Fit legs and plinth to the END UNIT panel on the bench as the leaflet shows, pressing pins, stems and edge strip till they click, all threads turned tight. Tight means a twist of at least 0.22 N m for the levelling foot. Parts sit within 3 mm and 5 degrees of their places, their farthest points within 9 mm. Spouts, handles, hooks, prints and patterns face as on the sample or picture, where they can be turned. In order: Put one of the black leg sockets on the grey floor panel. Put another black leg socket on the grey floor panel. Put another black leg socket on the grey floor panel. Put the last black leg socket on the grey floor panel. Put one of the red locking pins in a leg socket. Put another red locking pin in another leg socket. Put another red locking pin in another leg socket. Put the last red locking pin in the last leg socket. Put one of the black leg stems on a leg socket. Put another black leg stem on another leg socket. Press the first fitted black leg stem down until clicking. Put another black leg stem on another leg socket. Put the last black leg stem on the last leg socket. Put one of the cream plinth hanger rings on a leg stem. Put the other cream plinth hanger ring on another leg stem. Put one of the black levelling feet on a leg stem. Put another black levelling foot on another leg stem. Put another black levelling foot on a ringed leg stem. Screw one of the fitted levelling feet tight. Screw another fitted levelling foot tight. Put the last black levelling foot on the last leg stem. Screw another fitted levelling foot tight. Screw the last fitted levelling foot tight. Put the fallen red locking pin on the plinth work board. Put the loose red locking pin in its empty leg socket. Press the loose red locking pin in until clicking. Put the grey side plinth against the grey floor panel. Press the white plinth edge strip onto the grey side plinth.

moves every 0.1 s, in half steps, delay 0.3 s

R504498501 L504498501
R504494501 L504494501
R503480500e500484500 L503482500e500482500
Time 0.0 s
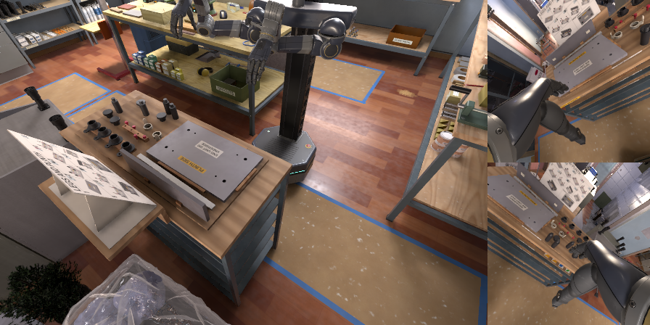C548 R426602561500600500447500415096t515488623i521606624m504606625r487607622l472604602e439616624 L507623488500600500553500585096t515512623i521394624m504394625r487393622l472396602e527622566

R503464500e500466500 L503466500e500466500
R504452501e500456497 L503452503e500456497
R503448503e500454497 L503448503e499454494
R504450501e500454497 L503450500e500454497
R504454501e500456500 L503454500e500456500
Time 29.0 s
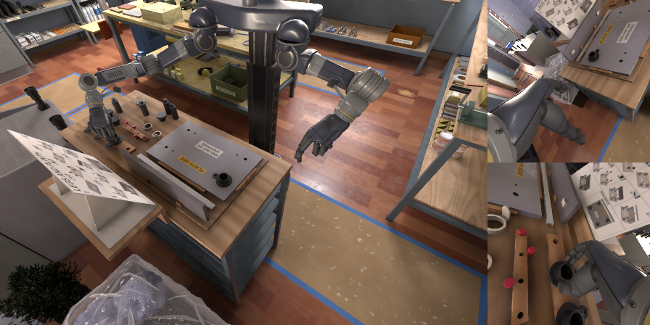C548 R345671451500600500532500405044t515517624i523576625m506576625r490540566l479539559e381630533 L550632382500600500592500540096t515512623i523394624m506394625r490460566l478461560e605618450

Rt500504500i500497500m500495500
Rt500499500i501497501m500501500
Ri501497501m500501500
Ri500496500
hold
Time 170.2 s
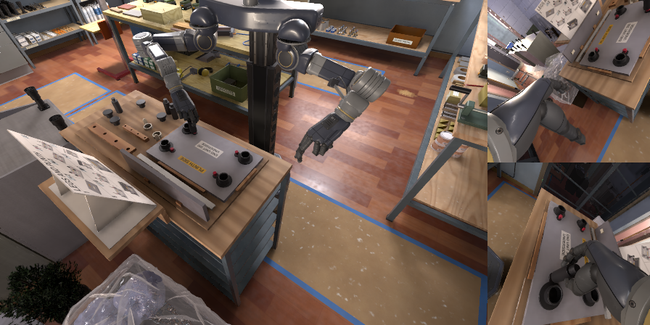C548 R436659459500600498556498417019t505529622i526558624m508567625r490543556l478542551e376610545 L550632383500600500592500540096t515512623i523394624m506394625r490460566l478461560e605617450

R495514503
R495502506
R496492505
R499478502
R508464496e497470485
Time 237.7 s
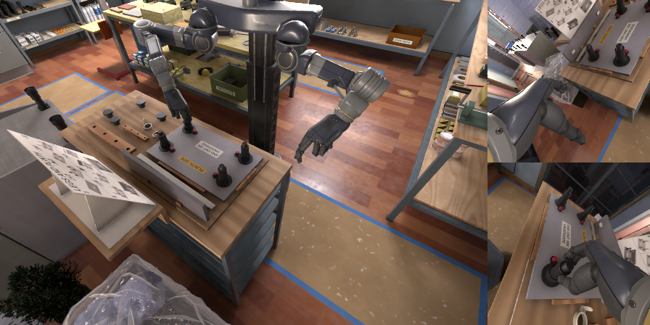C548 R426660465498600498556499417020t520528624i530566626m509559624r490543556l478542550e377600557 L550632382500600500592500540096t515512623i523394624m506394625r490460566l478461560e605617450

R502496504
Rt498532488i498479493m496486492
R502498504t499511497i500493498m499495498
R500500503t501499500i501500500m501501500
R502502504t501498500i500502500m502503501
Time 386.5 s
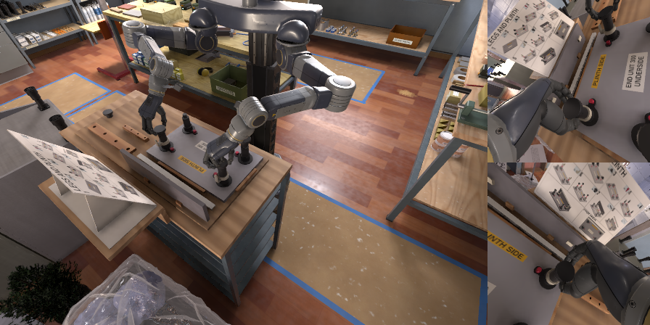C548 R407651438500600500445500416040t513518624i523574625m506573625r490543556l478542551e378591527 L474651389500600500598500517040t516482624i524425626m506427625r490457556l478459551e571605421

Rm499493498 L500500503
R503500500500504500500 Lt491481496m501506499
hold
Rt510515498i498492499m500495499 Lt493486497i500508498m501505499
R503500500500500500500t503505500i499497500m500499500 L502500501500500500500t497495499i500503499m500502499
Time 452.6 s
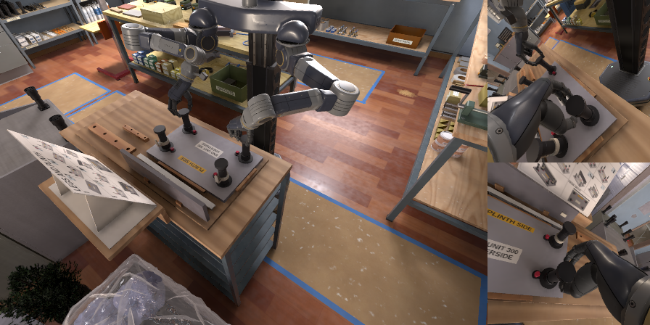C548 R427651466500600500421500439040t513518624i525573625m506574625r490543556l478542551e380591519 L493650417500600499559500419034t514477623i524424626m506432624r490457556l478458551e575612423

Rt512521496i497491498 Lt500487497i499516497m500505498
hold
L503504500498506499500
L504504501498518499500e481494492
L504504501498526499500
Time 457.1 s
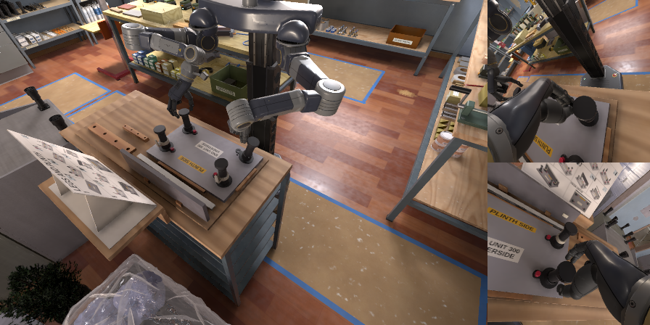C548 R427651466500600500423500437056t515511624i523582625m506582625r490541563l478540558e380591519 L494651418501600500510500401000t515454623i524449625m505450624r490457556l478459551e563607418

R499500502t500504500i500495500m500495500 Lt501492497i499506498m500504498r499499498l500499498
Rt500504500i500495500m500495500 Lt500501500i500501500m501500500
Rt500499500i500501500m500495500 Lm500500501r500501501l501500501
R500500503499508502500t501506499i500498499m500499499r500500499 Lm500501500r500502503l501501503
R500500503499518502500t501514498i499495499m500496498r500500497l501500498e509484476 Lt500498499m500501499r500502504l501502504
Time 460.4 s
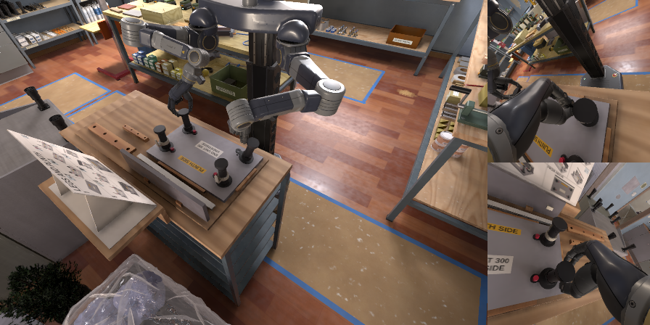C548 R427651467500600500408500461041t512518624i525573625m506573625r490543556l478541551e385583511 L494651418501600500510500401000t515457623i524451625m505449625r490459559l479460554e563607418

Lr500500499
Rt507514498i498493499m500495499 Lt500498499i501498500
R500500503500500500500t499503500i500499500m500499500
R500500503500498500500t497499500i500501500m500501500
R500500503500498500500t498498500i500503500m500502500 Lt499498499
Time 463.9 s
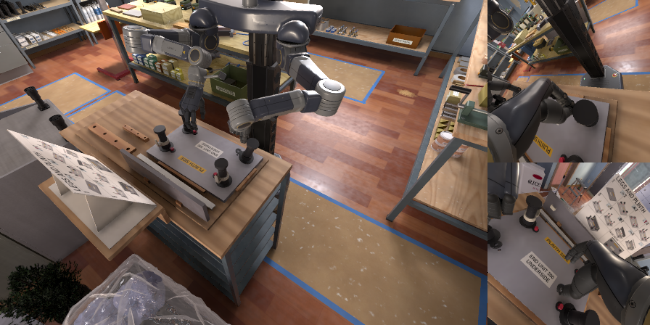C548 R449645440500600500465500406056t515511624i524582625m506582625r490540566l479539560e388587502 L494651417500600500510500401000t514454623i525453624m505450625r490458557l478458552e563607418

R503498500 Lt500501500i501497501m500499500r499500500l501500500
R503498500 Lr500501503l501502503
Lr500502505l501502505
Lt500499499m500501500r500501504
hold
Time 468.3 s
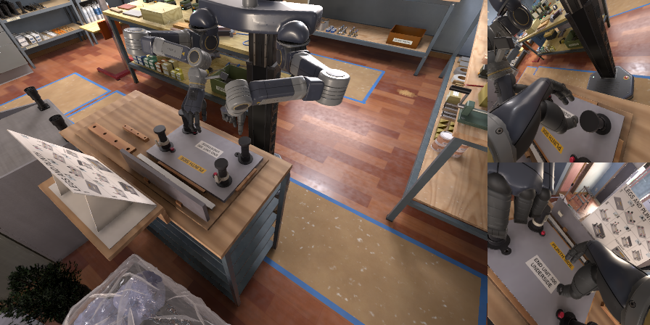C548 R451645437500600500472500404056t515511624i524582625m506582625r490540566l479539560e389589500 L490640423501600500527500404032t515477624i525430626m506430626r490460566l478460559e565597419

L536498504500462500500t500499500
L539500504500464500500
L541504503500464500500
L539506504500468500500e558502543
L534506503499472502500e543498539
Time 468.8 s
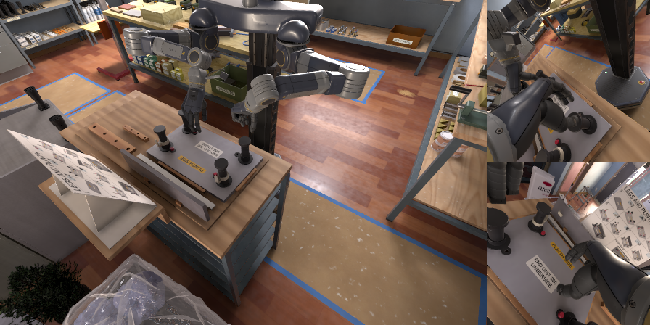C548 R451645437500600500472500404056t515511624i524582625m506582625r490540566l479539560e389589500 L499638424501600500559500419030t515476625i524431626m506431625r490460566l479461559e582597427

L530504502500474500500e542500537
L526504503500470500500e535498537
L526506503500466500500
L530506504500464500500
L531504503500464500500
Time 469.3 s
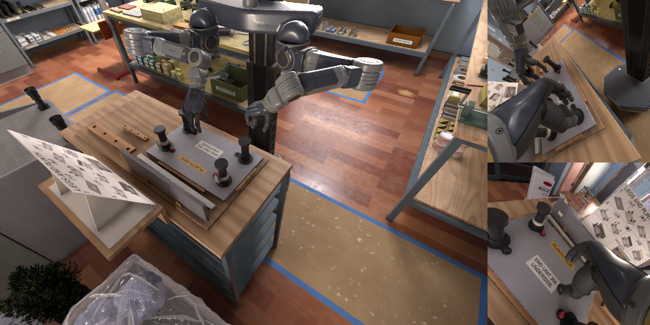C548 R451645437500600500472500404056t515511624i524582625m506582625r490540566l479539560e389589500 L509640424500600500580500440030t515476624i524431626m506431625r490460566l479461559e597598438

L533508504500464500500e536498554
L533508504500464500500e535494558
L533508504500464500500e531492560
L529506503498470499500
L522504502498478499500
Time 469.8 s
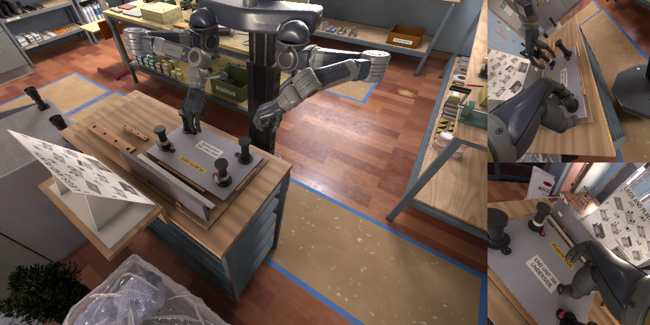C548 R451645437500600500472500404056t515511624i524582625m506582625r490540566l479539560e389589500 L518642424500600500596500470030t515476624i524431626m506431625r490460566l479461559e607598452

L513502503500486500500
L507502504500492500500
L506500502500494500500
hold
hold
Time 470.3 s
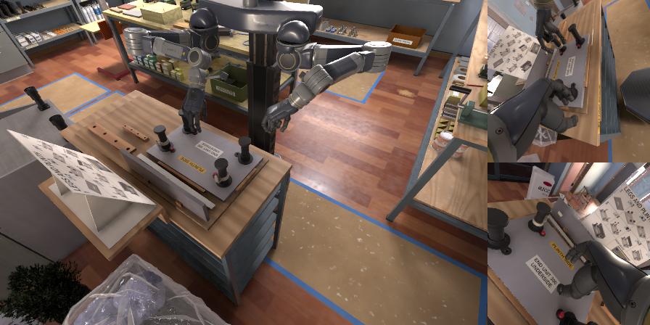C548 R451645437500600500472500404056t515511624i524582625m506582625r490540566l479539560e389589500 L525644424500600500600500495030t515476624i524431626m506431625r490460566l479461559e613597464

hold
hold
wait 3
B498501500
B490502500
B480504500
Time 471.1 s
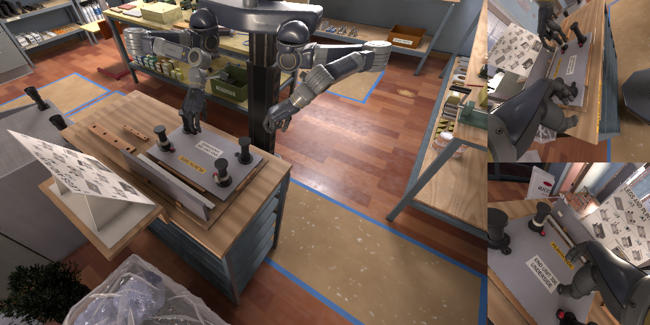C548 R451645437500600500472500404056t515511624i524582625m506582625r490540566l479539560e389589500 L526644424500600500600500498030t515476624i524431626m506431625r490460566l479461559e614597466

B469506500
L505496509 B460509500
B451511500
B445512500
B441512500
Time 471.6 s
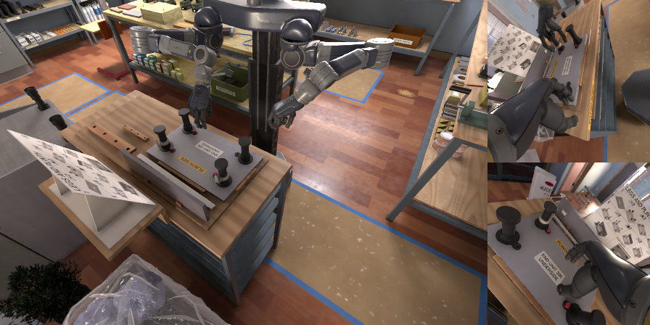C548 R457646445500600500472500404056t515511624i524582625m506582625r490540566l479539560e394589507 L532644432500600500600500498030t515476624i524431626m506431625r490460566l479461559e619597473

B438513500
B436513500
B436513500
B439513500
B443512500
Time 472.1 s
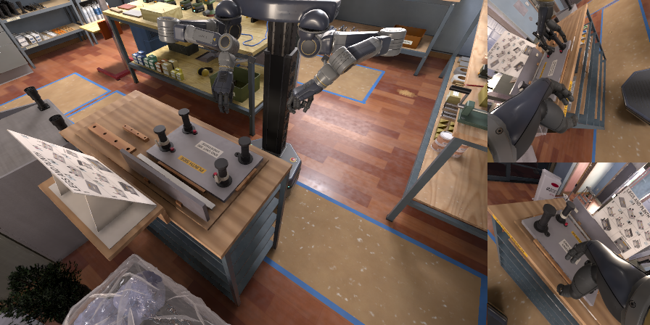C548 R479645470500600500472500404056t515511624i524582625m506582625r490540566l479539560e414589531 L553644457500600500600500498030t515476624i524431626m506431625r490460566l479461559e639597496

B448511500
B455510500
B464508500
B473506500
B483503500
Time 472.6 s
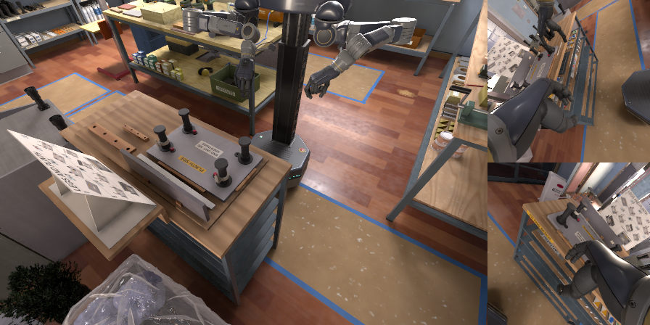C548 R500645495500600500472500404056t515511624i524582625m506582625r490540566l479539560e436589556 L574644482500600500600500498030t515476624i524431626m506431625r490460566l479461559e661597521

hold
hold
hold
hold
hold
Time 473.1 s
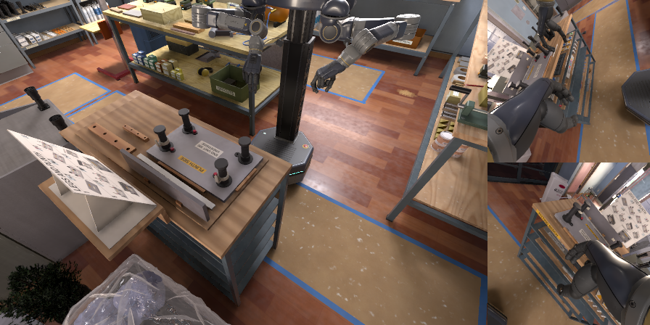C548 R507645503500600500472500404056t515511624i524582625m506582625r490540566l479539560e444589566 L581644491500600500600500498030t515476624i524431626m506431625r490460566l479461559e669597531

hold
hold
hold
hold
B500502497
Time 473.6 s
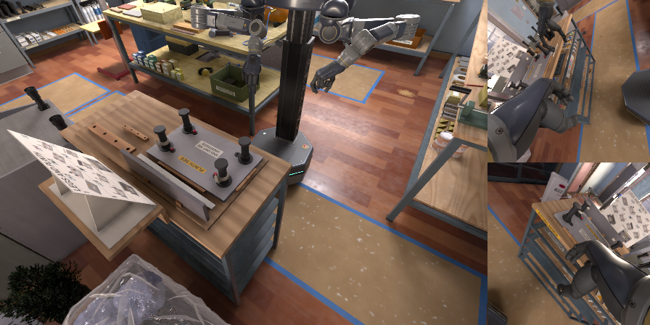C548 R507645503500600500472500404056t515511624i524582625m506582625r490540566l479539560e444589566 L581644490500600500600500498030t515476624i524431626m506431625r490460566l479461559e669597532

B499506490
R502498504 L502498504 B497513479
B495520468
B494527457
B493533448
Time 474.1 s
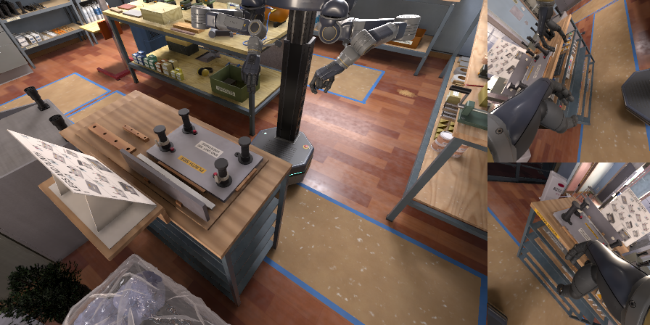C548 R506645504500600500470500405056t515511624i524582625m506582625r490540566l479539560e445589567 L580644489500600500600500496030t515476624i524431626m506431625r490460566l479461559e669597530

B493538440
B493542434
B492544429
B491546425
B492548423
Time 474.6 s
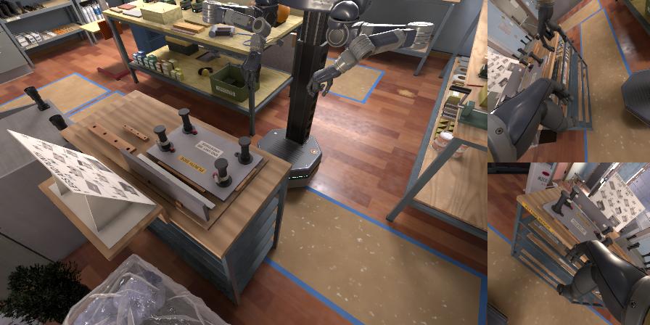C548 R506645510500600500452500412056t515511624i524582625m506582625r490540566l479539560e456589583 L576644482500600500597500477030t515476624i524431626m506431625r490460566l479461559e671597507

B492548423
B492547425
B492545428
B492542433
B493538439
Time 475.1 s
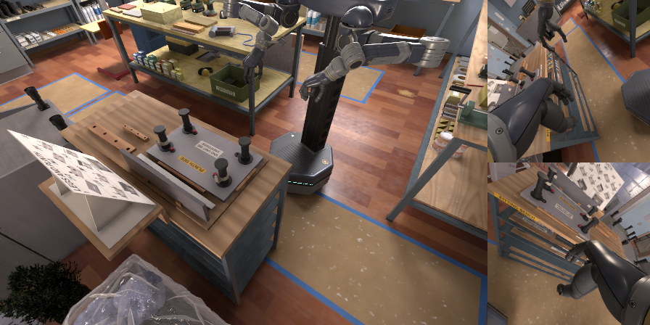C548 R507645520500600500429500429056t515511624i524582625m506582625r490540566l479539560e480589604 L566644473500600500586500450030t515476624i524431626m506431625r490460566l479461559e664597470

B494533447
B494527456
B495521466
B497515476
B498508487
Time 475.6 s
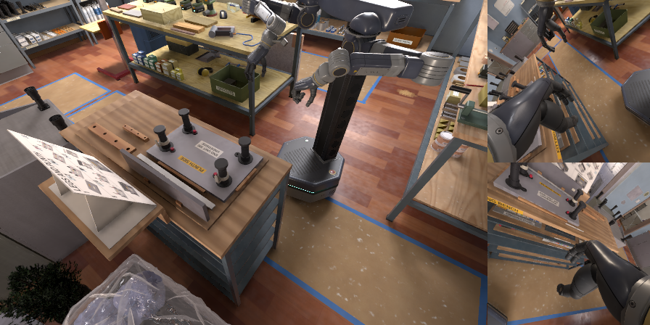C548 R510645527500600500415500448056t515511624i524582625m506582625r490540566l479539560e505589615 L556644467500600500572500431030t515476624i524431626m506431625r490460566l479461559e650597440

B498503494
B495502490
B489506479
B483510468
B477514458
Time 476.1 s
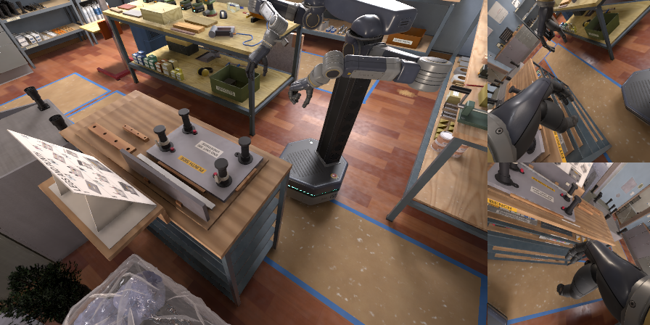C548 R511645529500600500411500454056t515511624i524582625m506582625r490540566l479539560e514589618 L553644467500600500568500426030t515476624i524431626m506431625r490460566l479461559e644597432

B473517448
B469520440
B466522434
B463524429
B462525425
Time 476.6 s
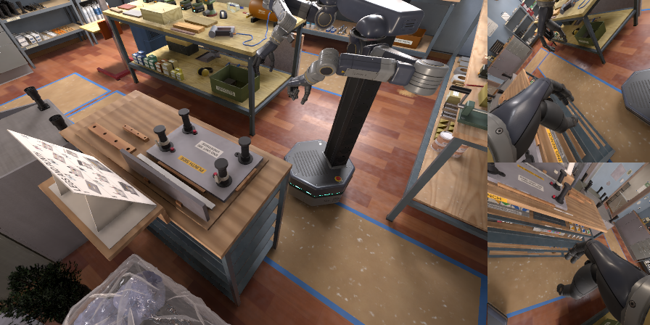C548 R522645542500600500405500468056t515511624i524582625m506582625r490540566l479539560e534589628 L553644474500600500555500417030t515476624i524431626m506431625r490460566l479461559e639597426

B461526423
B461526423
B462526424
B463525427
B465523432
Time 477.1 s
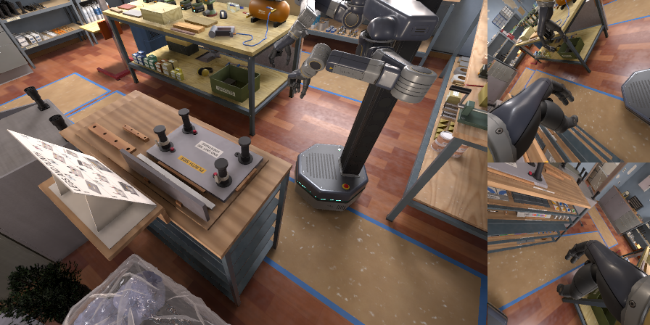C548 R545645561500600500400500496056t515511624i524582625m506582625r490540566l479539560e579589640 L556644486500600500530500405030t515476624i524431626m506431625r490460566l479461559e625597417

B468520438
B472518445
B477515454
B482511464
B487508474
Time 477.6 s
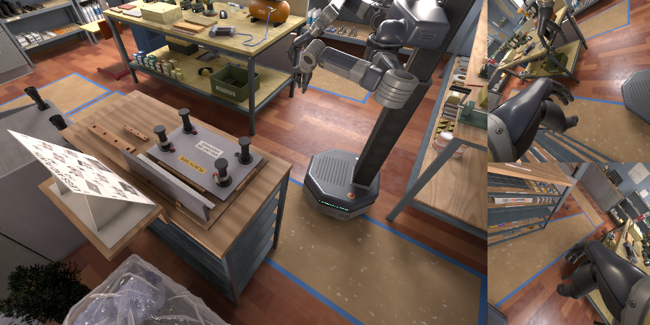C548 R570645571500600500402500522056t515511624i524582625m506582625r490540566l479539560e625589638 L561644496500600500504500400030t515476624i524431626m506431625r490460566l479461559e609597411

B492505485
hold
hold
hold
hold
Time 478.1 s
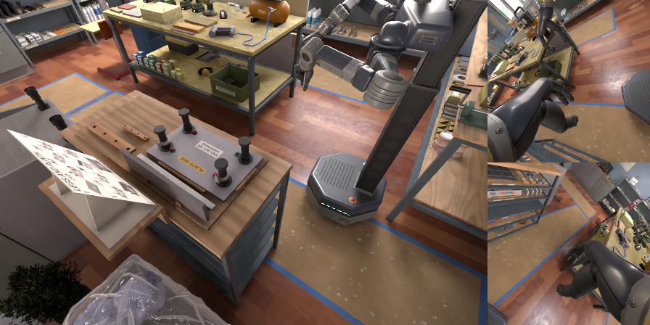C548 R580645574500600500405500532056t515511624i524582625m506582625r490540566l479539560e646589633 L564644500500600500493500400030t515476624i524431626m506431625r490460566l479461559e601597410

hold
R504498498500496500500t500503500i500497500m500498500
R503498500500490500500t500511500i500489500m500489500
R502500501500484500500t500512500i500488500m500488500
R503500503500476500500t500511500i500489500m500489500
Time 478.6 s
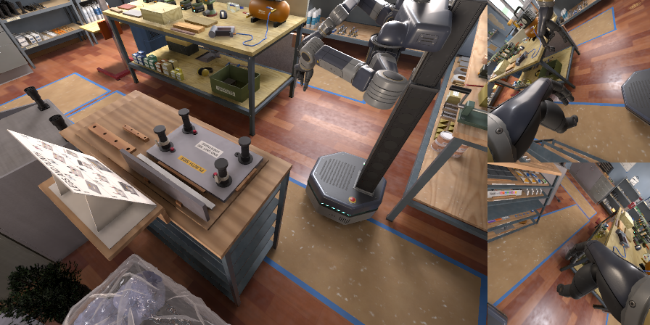C548 R580645574500600500405500532056t515511624i524582625m506582625r490540566l479539560e646589633 L564644500500600500494500400030t515476624i524431626m506431625r490460566l479461559e602597410

R503498503499470502500t500503500
R503498500499466502500t500503500
R503500500500466500500t501503499i500498499m500498499e527508515
R502500501500466500500t501509498i499496499m500496499r500500498l500500498
R502498501500466500500t500501500i500501500m501500500r501500500l500501500
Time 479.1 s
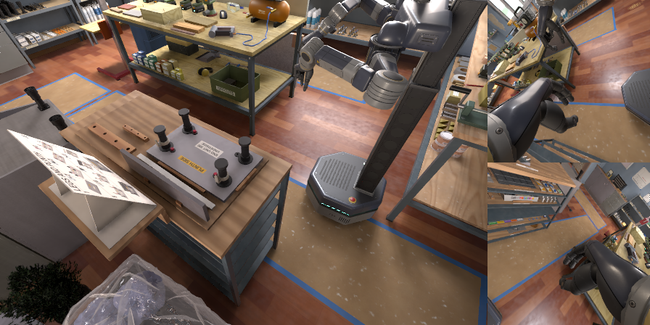C548 R580645574500600500401500511029t515524625i524567626m506568625r490540566l479539560e650592636 L564644500500600500493500400030t515476624i524431626m506431625r490460566l479461559e602597410

R503498500500466500500r500500501l500500501
R503498503500468500500m500502501r500500501l500500501
R503500500499474502500
R503500500499480502500
R503500500500486500500e504500501
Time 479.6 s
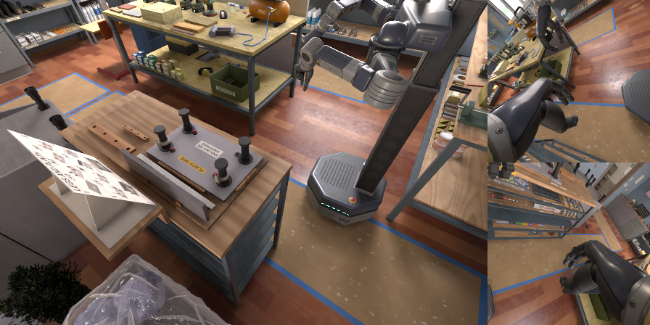C548 R580645574500600500402500478025t515527624i524567625m507567625r490540566l479539560e657595640 L564644500500600500494500400030t515476624i524431626m506431625r490460566l479461559e602597410

hold
R503498500502496501500
hold
hold
hold
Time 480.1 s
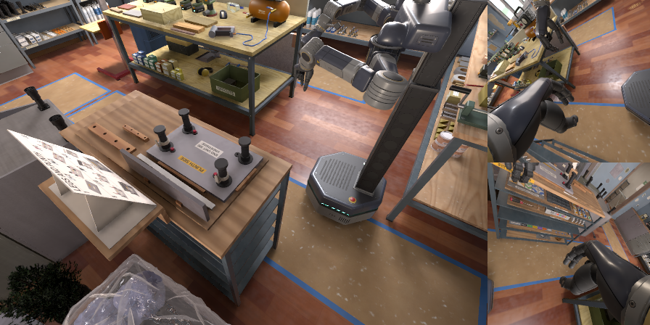C548 R580645574500600500406500465026t515526624i524567625m506567626r490540566l478539560e659597641 L564644500500600500494500400030t515476624i524431626m506431625r490460566l479461559e602597410

R503502500 L503500500
R503508500 L503506500
R503514500e499520502 L503516500e499512502
R502522501e500530500 L502524501e496524502
R502530501e500536500 L502530501e496534502
R502536501e500540500 L502536501e497538500
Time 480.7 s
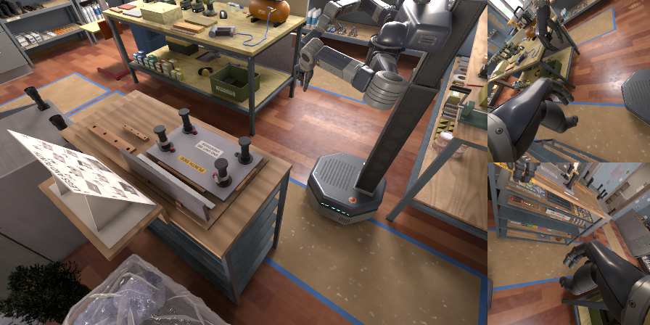C548 R580646574499600500407500464026t515526624i524567625m506567626r490540566l478539560e659598641 L564645500500600500494500400030t515476624i524431626m506431625r490460566l479461559e602597410

R503544500e500544500 L503542500e497544500
R503550500e500546500 L503550500e497548500
R503548500e500546500 L503548500e497546500
R503542500e500542500 L503540500e499540502
R503540500e500542500 L503540500e499540502
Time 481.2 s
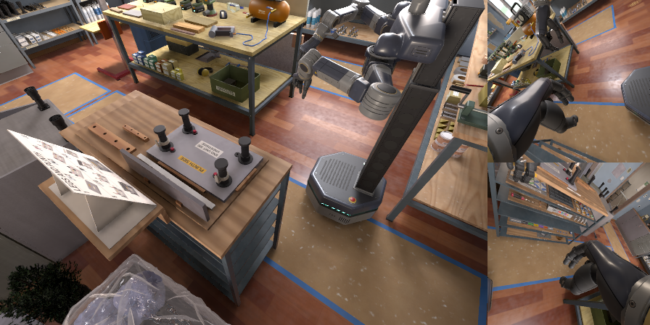C548 R580657574499600500407500464026t515526624i524567625m506567626r490540566l478539560e659608641 L564656500500600500494500400030t515476624i524431626m506431625r490460566l479461559e601607410

R503540500e500544500 L503540500e497542503
R503544500e500546500 L503544500e497546500
R503538500e500540500 L502538501e497540500
R503538500e500540500 L502536501e497538500
R502538501e500538500 L503536500e497536503
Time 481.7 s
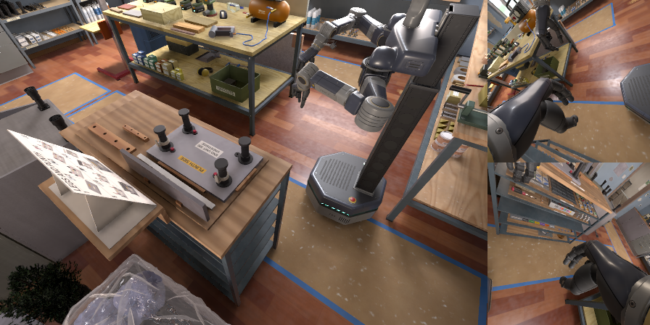C548 R580669574499600500407500464026t515526624i524567625m506567626r490540566l478539560e659620641 L564668500500600500493500400030t515476624i524431626m506431625r490460566l479461559e602619410

R502536501e500538500 L503536500e499538502
R503538500e500542500 L503540500e499542502
R503542500e500546500 L503542500e497546500
R503538500e500540500 L503538500e497540500
R503534500e500534500 L502534501e497534500
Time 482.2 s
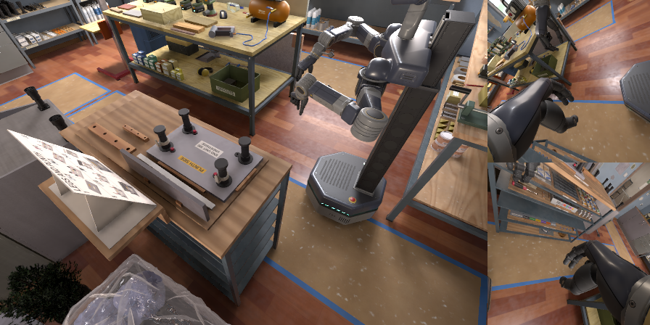C548 R580680574499600500407500464026t515526624i524567625m506567626r490540566l478539560e659631641 L564679500500600500493500400030t515476624i524431626m506431625r490460566l479461559e601630410

R503536500e498536499 L502534501e497534500
R502534501e498536499 L503532500e499534502
R500536500e498538499 L503536500e499538502
R503542500e500544500 L501542498e499544502
R503542500e500546500 L500542500e497544500
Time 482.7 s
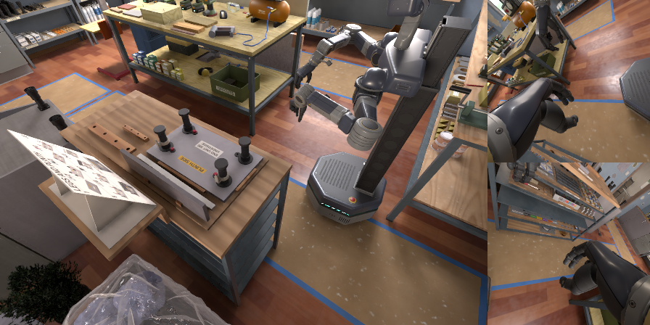C548 R580691574500600500407500464026t515526624i524567625m506567626r490540566l478539560e659642641 L564690500500600500494500400030t515476624i524431626m506431625r490460566l479461559e601641410

R502540501e500542500 L502540501e497540500
R502536501e498538499 L503536500e499536502
R503540500e498542499 L503540500e499542502
R503542500e498544499 L503542500e499544502
R501542498e498544499 L502542501e497544500
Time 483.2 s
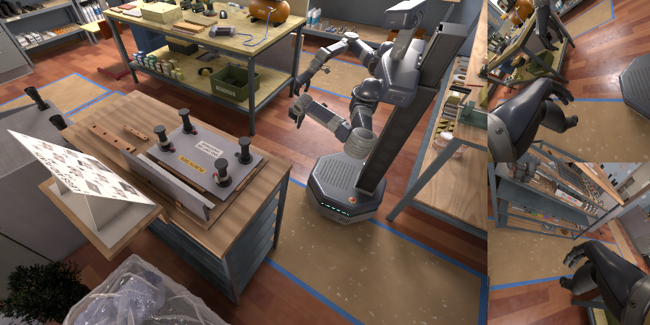C548 R580703574500600500407500464026t515526624i524567625m506567626r490540566l478539560e659653641 L564701500500600500494500400030t515476624i524431626m506431625r490460566l479461559e601652410

R501542498e500544500 L502542501e497544500
R503540500e500544500 L503540500e499542502
R502536501e500540500 L503536500e499540502
R502528501e500534500 L503528500e499534502
R503518500e500524500 L500518500e496524502
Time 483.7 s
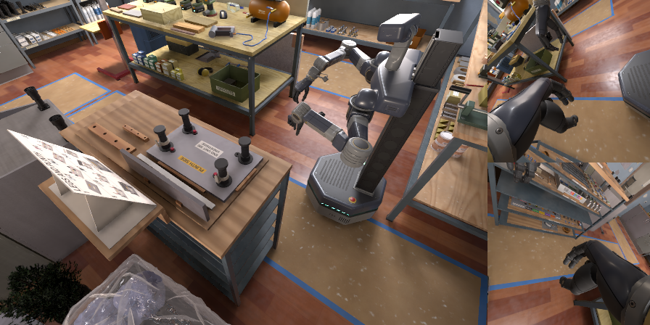C548 R580714574499600500407500464026t515526624i524567625m506567626r490540566l478539560e659665641 L564713500500600500494500400030t515476624i524431626m506431625r490460566l479461559e601664410

R503510500 L500510500
L503504500
hold
hold
hold
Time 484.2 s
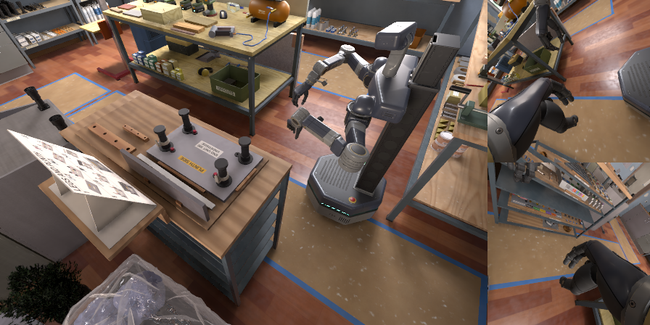C548 R580720574500600500407500464026t515526624i524567625m506567626r490540566l478539560e659673641 L564719500500600500494500400030t515476624i524431626m506431625r490460566l479461559e601672410

R500504500e500506500 L502504501e496504502
R500510500e500512500 L502510501e496512502
R503520500e500522500 L501518498e499520502
R503528500e500530500 L501528498e500528500
R502536501e500536500 L503538500e499536502
R502544501e500544500 L502544501e497544500
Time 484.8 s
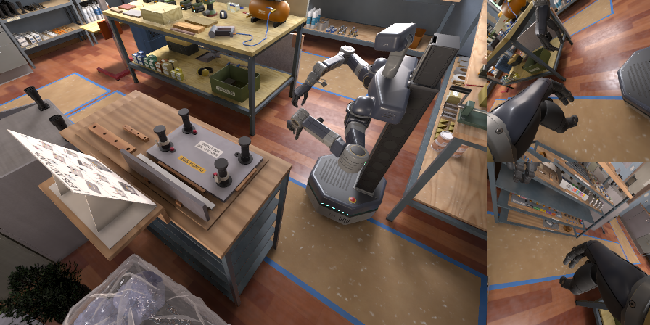C548 R580722574500600500407500464026t515526624i524567625m506567626r490540566l478539560e659674641 L564721500500600500493500400030t515476624i524431626m506431625r490460566l479461559e601673410

R502548501e500546500 L502546501e497544500
R503542500e500540500 L502542501e499540502
R501540498e498542499 L503540500e500542500
R501542498e498546499 L501542498e500544500
R503544500e500546500 L501542498e499544502
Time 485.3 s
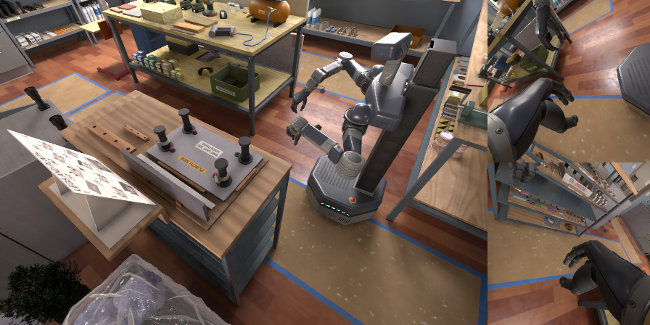C548 R580734574500600500407500464026t515526624i524567625m506567626r490540566l478539560e659684641 L564732500500600500494500400030t515476624i524431626m506431625r490460566l479461559e601683410

R502546501e500546500 L500544500e497546500
R502538501e500540500 L502538501e497540500
R501534498e500536500 L502534501e499534502
R503538500e500538500 L503538500e499538502
R503538500e500540500 L501538498e499542502
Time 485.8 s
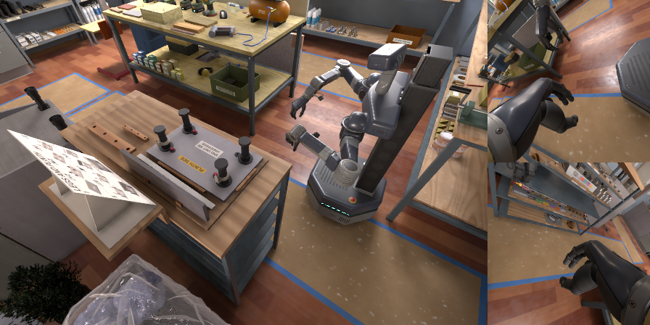C548 R580746574500600500407500464026t515526624i524567625m506567626r490540566l478539560e659697641 L564744500500600500494500400030t515476624i524431626m506431625r490460566l479461559e601695410

R500540500e500542500 L501540498e499542502
R500542500e498544499 L502542501e499542502
R502544501e500546500 L502544501e497546500
R503536500e500540500 L502536501e497540500
R503536500e500536500 L503534500e499536502
